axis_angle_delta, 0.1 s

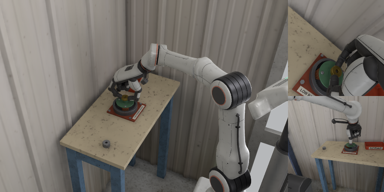R 596 -231 802, 0 -1 -100, 100 10 0, 11, tips 25 45 154, 26 90 155, 9 64 89, -15 60 79, -31 59 72. Camera 17 874 1880, 31 -70 -65, -91 -42 2

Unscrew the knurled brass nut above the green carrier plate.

position: 0.2 0.0 0.0; rotation: 0.03 0.02 1.00 16.4; gripper: 0.0; thumb: 0.1 2.1 -1.0; index: 0.3 -2.0 -1.0; middle: 0.0 0.0 0.0; ring: 0.0 0.0 0.0; little: 0.1 -0.1 0.1
